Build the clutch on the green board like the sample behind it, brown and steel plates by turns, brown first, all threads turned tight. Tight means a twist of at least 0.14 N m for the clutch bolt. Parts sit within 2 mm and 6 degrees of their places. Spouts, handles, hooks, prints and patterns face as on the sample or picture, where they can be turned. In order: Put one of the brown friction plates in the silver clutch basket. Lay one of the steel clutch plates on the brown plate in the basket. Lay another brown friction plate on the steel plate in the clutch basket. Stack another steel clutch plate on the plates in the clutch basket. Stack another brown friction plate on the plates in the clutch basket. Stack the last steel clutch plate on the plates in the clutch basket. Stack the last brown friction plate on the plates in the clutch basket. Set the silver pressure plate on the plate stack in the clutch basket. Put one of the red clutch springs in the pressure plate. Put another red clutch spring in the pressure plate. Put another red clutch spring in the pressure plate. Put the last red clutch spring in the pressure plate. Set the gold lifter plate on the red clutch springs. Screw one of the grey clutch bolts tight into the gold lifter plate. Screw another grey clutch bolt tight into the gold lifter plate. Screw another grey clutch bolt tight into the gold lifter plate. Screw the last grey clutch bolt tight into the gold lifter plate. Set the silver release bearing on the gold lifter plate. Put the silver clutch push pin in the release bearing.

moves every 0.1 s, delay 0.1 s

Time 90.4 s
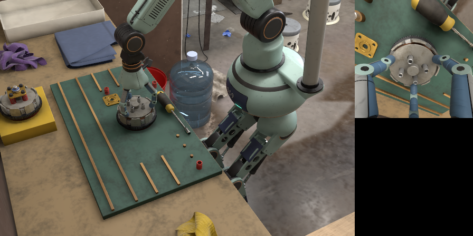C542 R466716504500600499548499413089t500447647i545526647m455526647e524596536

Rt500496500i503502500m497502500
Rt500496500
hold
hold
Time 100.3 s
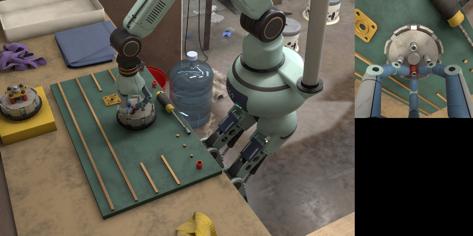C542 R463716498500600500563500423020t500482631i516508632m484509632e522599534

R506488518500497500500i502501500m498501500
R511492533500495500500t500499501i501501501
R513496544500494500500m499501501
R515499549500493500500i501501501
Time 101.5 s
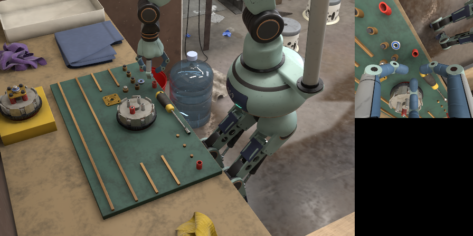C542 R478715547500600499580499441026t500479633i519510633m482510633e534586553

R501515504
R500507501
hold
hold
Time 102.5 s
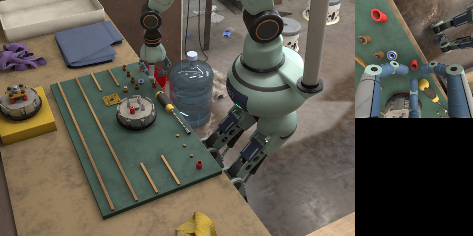C542 R479723550500600500581500442026t500479633i519510633m481510633e529589553

R499517500
R500513500
hold
R500501500
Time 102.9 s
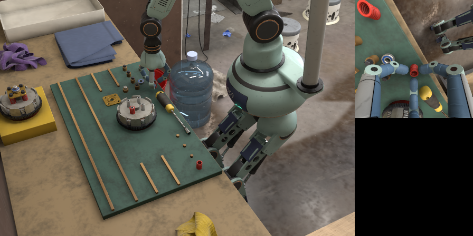C542 R479729550500600500581500442026t500479633i519510633m481510633e524592553

hold
hold
hold
Rt500505500i495498500m505498500
hold
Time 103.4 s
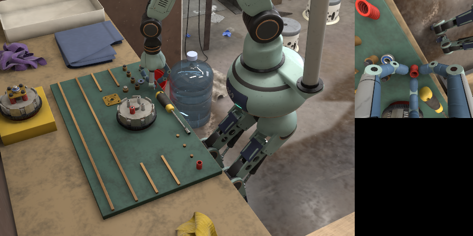C542 R478730550500600500581500442026t500479633i519510633m482510633e524592553

Rt500505500i495498500m505498500
Rt500504500i495497500m505497500
Rt500504500i495497500m504497500
Rt500500499i498499498m501499498
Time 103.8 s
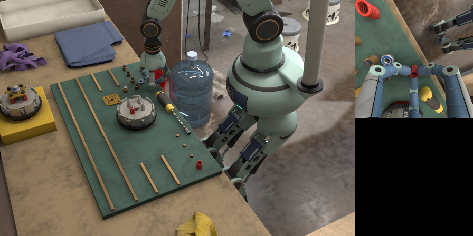C542 R479729550500600500581500442015t500485633i513508634m487508633e524592553

Rt500501498i496498496m504498496
Rt500504496i494496494m507496494
Ri493496495
hold
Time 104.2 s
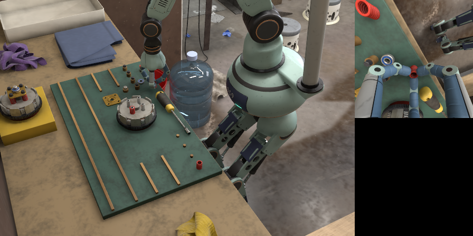C542 R478730550500600500581500442013t500485632i513507632m488507632e524592553

Rm506497497
hold
hold
R500495500
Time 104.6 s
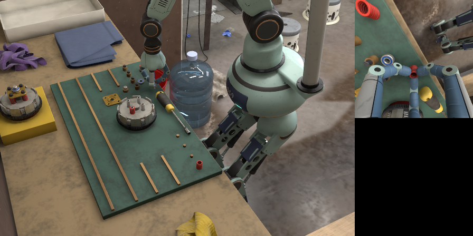C542 R479730550500600500581500442013t500485632i512507632m488507632e524592553

R500488500
R500479499
R499472497500499500500
R497468493
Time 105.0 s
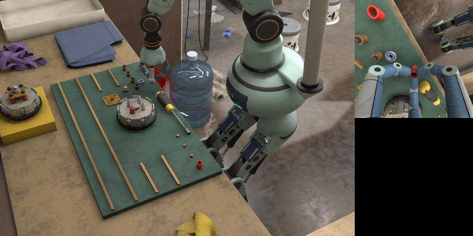C542 R478723550500600500581500442013t500485632i512507632m488507632e528590553

R495468488500498500500
R490472478500496500500
R486478469500494500500
R482488462500493500500
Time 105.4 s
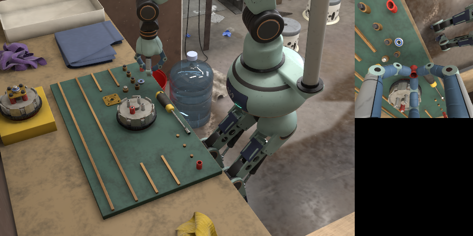C542 R475710542499600500584500446013t500485632i512507632m488507632e536585552

R480495458499493499500m505496496
R479498455499493500500
R480499456500493500500
R481499457500493500500
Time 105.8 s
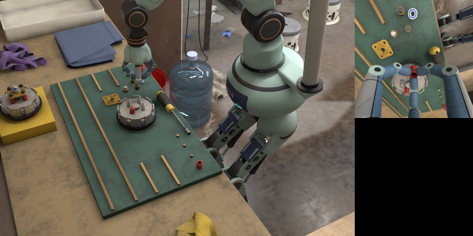C542 R467707524500600500589500455013t500485632i512507632m488507632e532588547

R482500460499493500500
R486501468499494500500
R490503478499496501500
R495503489
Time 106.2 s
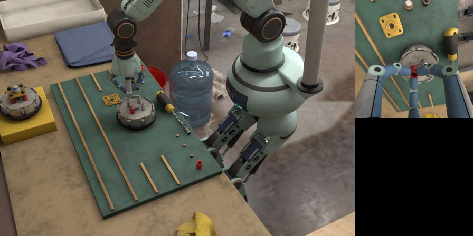C542 R461707509501600500593499463013t500485632i512507632m488507632e525594540

R498502497
R500501500
R500501500
hold
hold
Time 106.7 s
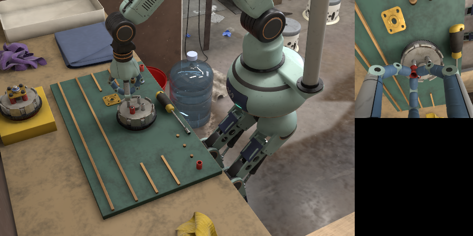C542 R459708506500600499593500464013t500485632i512507632m488507632e524595539

hold
R500503501
R500506501
R500508500
R500508500
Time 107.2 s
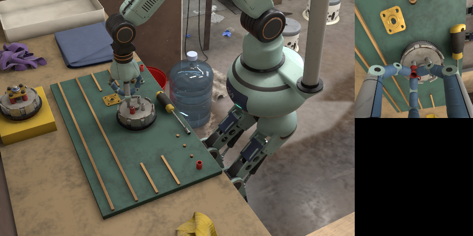C542 R459710507500600499593500464013t500485632i512507632m488507632e523596538

R500509500
R500509500
R500508500
R500508500i494497497
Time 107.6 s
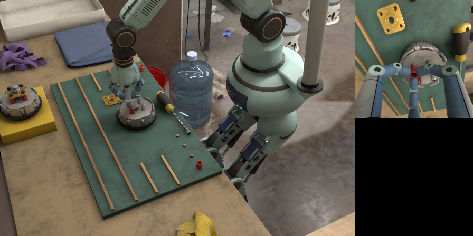C542 R459714507500600499593500464013t500485632i512507632m488507632e522597538

R500506500
hold
hold
hold
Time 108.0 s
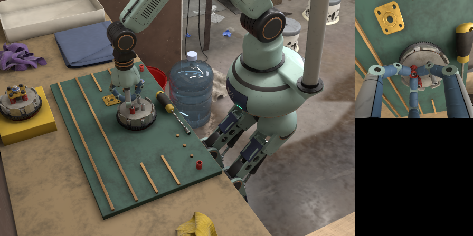C542 R459716507500600499593500464013t500485632i512507632m488507632e521598537

Rt500502499i497498498m503498498
Rt500501500i499500500m501500500
Rt500498500i502501500m498501500
Rt500496500i503502500m497502500
hold
Rt500498500i502501500
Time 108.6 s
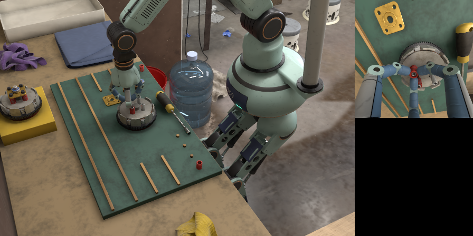C542 R459716507500600499593500464017t500483632i514508633m486508632e521598537

Rm499501500
Ri501501500m499501500
hold
Rt500500501
hold
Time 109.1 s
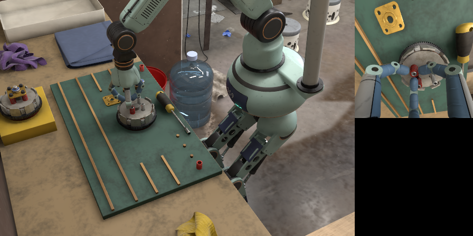C542 R459716507500600499593500464022t500481632i516509632m484510632e521598537

hold
R500494501t500498500i502501500m498501500
R501489505
R502489520500504500500
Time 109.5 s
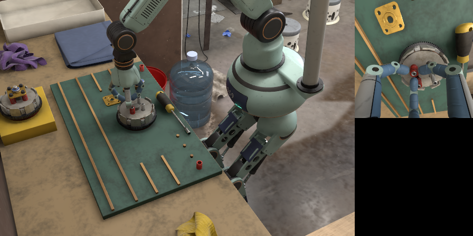C542 R459715507500600499593500464023t500480633i517510632m483510632e521598537

R503494537500508500500
R503498548500510500500
R504501551500511499500
R505503553500512499500
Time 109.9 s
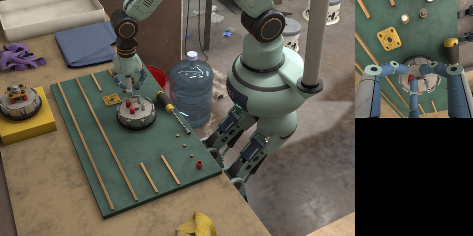C542 R460712521499600499590500455026t500479633i518511633m482511632e524594544

R505503554501511500500
R504503554501511500500
R504503554501512500500
R504503553501512500500
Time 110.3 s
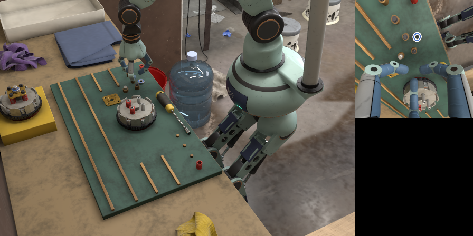C542 R462713544500600499580499441026t500479633i518511633m482511632e526591552

R504504553501511500500
R504506551500511500500
R504510546500510500500
R503515534501507500500
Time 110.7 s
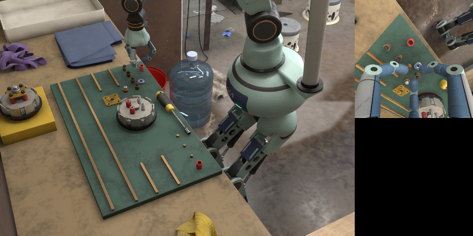C542 R464715567500600498569499428026t500479633i518511633m482511632e525590560

R502518521501504500500
R501513509501502500500
R500506502
hold
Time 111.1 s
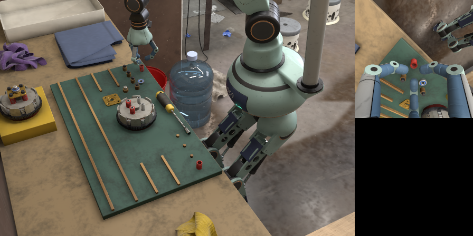C542 R465722578500600499563499422026t500479633i518511633m482511632e521593564

hold
hold
hold
hold
R500505500
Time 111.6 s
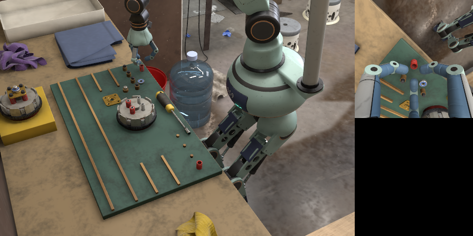C542 R465722578499600499563500422026t500479633i518511633m482511632e521593564

R500511500
R500516500
R500518500
R500513500
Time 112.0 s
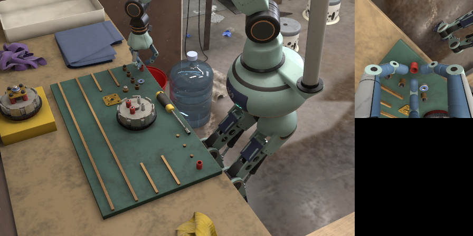C542 R465727578500600499563500422026t500479633i518511633m482511632e518595564

hold
R500501500
hold
hold
hold
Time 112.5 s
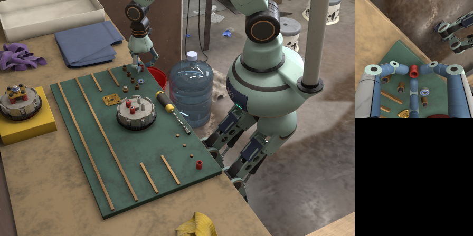C542 R465730578499600499563500422026t500479633i518511633m482511632e516597565

Rt500506500i496498500m504498500
hold
Ri496498500m504498500
Rt500504500i496497500m504498500
Rt500504500i496497500m504498500
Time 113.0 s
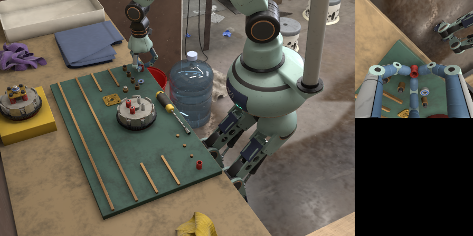C542 R465729578499600499563500422018t500484633i515509633m485509632e516597565

Rt500501500i499500500m501499500
Rt500500498i497499497m502498498
Rt500502497i494497496m505497496
Rt500505496i493495495m507496495
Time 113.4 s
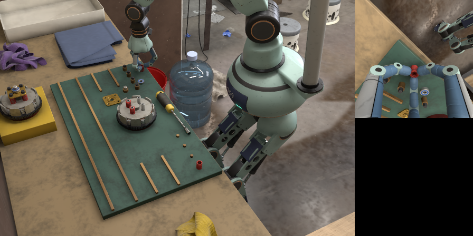C542 R465729578499600499563500422015t500485633i513508632m486508632e516597565

Ri494496496
hold
Rt500504498
hold
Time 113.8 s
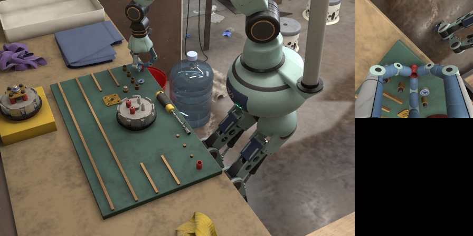C542 R465729578499600499563500422013t500486632i513507632m487507632e516597565

hold
R500494500
R500487499
R500477498
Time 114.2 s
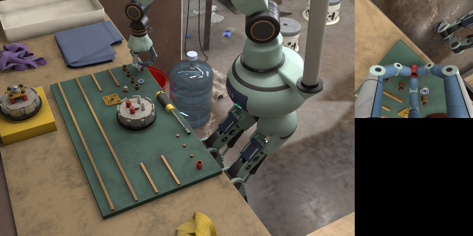C542 R465728578499600499563500422013t500486632i513507632m487507632e517596565

R501470496500501500500
R501466490500502500500
R502467482500503500500
R503473471500506499500
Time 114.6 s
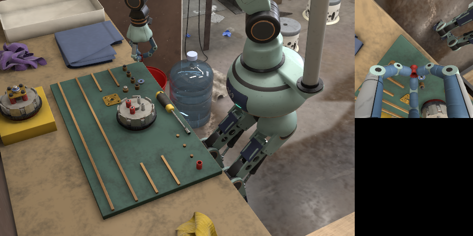C542 R465715574499600499562500421013t500486632i513507632m487507632e525591563

R504483461500508499500
R503491454500509500500
R504496450500510500500
R505499448499511499500
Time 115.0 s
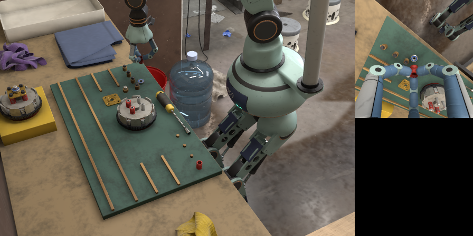C542 R467708557499600500552501414013t500486632i513507632m487507632e532587557

R505499448499511500500
R504499449499510500500
R504499449499510500500
R505499448499511500500
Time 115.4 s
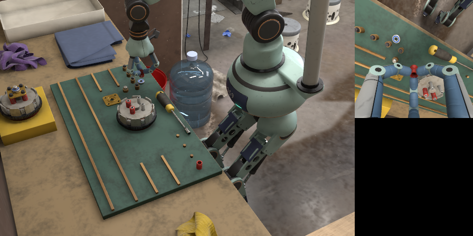C542 R469707534500600500537500407013t500486632i513507632m487507632e533587550

R505499449499510500500
R505500451500510499500
R504500454500509499500
R503502462499507500500
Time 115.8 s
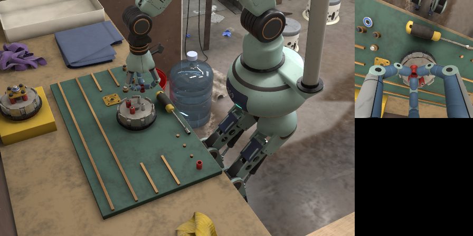C542 R471707512500600501523501403013t500486632i513507632m487507632e532589543

R502504473499506500500
R501503487
R500502496
hold
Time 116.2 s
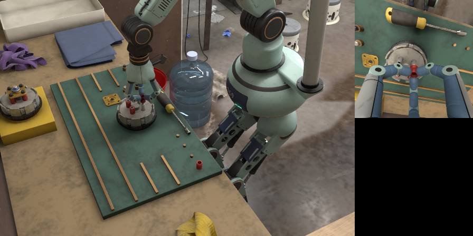C542 R472708502500600500516500401013t500486632i513507632m487507632e531591538

R500501501
hold
hold
hold
R499502500
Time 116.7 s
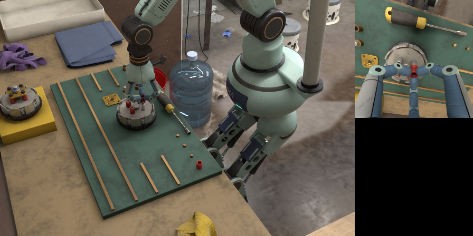C542 R472708502500600500516500401013t500486632i513507632m487507632e530591538

R499505500
R499508500
R500509500
R500509500
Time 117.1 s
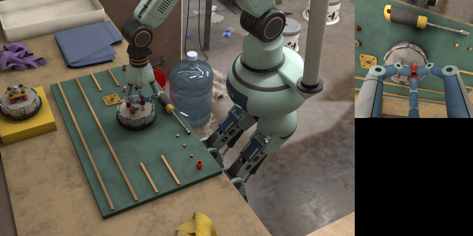C542 R472711502500600500516500401013t500486632i513507632m487507632e529592538

R500509500
R500509500
R500508500
R500505500
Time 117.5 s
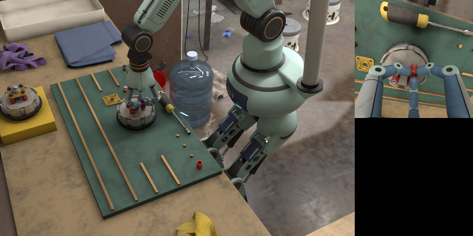C542 R472715502500600500516500401013t500486632i513507632m487507632e527594537

R500503500
hold
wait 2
Rt500502499i497498498m503498498
Rt500499500i499500500m501500500
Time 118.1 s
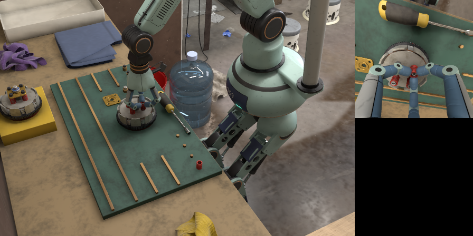C542 R472716502500600500516500401013t500486632i513507632m487507632e527594536

Rt500498500i502501500m498501500
Rt500496500i503502500m497502500
hold
Rt500498500m498501500
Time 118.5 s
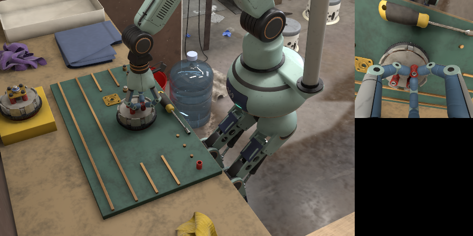C542 R472716502500600500516500401018t500483632i515508632m485508632e527594536

hold
hold
Rm499500500
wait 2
Rm499500500
Rt500498500i502501500m497501501
R500495500m496502501
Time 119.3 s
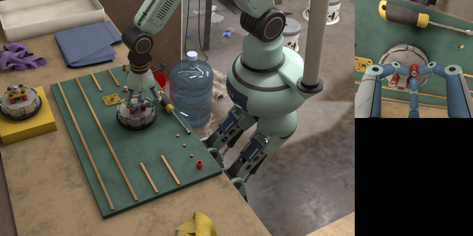C542 R472716502500600500516500401021t500481632i516509632m484509631e527594536

R502489497t500498500i502501500m495502501
R512489486500502500500m499501500
R523493474500504500500
R530498465500505500500m501500500
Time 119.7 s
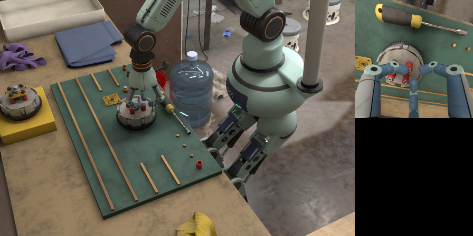C542 R475712498500600500514500401027t500479632i518510632m480511632e529593536

R534502461500506500500
R535503459500506500500
R535503459499505500500
R535503459499505500500
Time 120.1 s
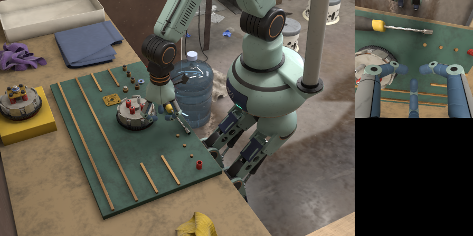C542 R490713481500600500506500400027t500479632i518510632m481511632e534592530

R535503459499506499500
R534503459499506499500
R534504460500506499500
R533505461500505500500
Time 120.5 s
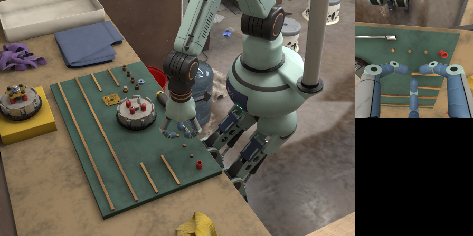C542 R505714463500600500497500400027t500479632i518510632m481511632e538594522

R531509465499505500500
R523514474
R514518484499502499500
R506514492
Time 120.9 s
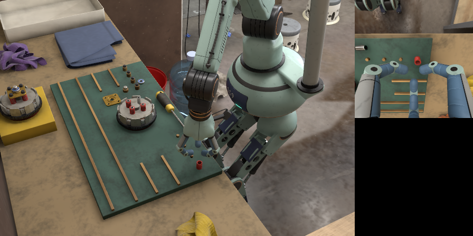C542 R517719450500600500491500400027t500479632i518510632m481511632e541598513

R502506497
hold
hold
hold
hold
